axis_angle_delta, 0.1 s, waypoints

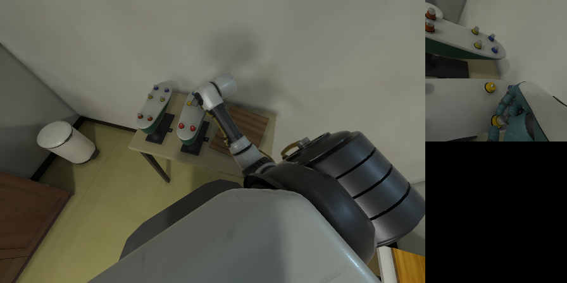R 489 -274 189, 0 0 -100, 100 9 0, 8, tips 18 30 106, 18 63 108, 7 43 74, -10 40 66, -21 39 59. Base. Head -33 61. Camera 47 -38 785, 40 -26 -88, -54 -84 0

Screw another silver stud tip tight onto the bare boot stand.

position: 0.4 -1.1 0.0; rotation: -0.46 0.43 -0.78 0.5; gripper: 0.8; thumb: 0.0 0.0 0.1; index: 0.0 0.0 -0.1; middle: 0.0 0.0 0.0; little: -0.1 0.0 -0.1
base: 0.0 0.0 0.0
head: 0.2 -0.1
